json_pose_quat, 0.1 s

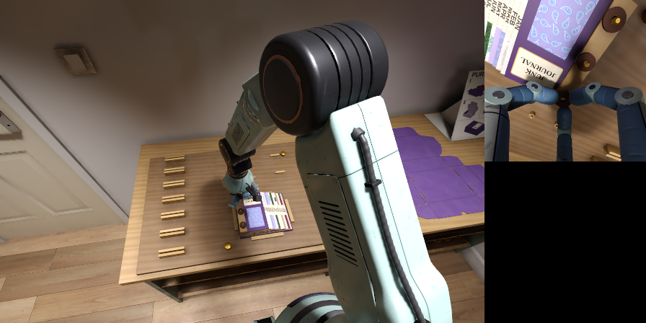R 426 154 84, 0 0 -100, 0 100 0, 16, tips 0 -18 133, 13 6 132, -14 7 132. Base. Head -9 52. Camera 43 199 765, 61 -9 -78, -15 -99 0
{"arm": {"position": [0.426, 0.154, 0.084], "rotation": [0.001, 0.001, -1.000, 0.002], "gripper": 0.016, "thumb": [0.000, -0.018, 0.133], "index": [0.013, 0.006, 0.132], "middle": [-0.014, 0.007, 0.132]}, "base": [0.000, 0.000, 0.000], "head": [-0.149, 0.900]}

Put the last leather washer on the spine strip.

{"arm": {"position": [0.426, 0.156, 0.080], "gripper": 0.000, "thumb": [0.000, -0.014, 0.130], "index": [0.010, 0.004, 0.130], "middle": [-0.010, 0.004, 0.129]}}
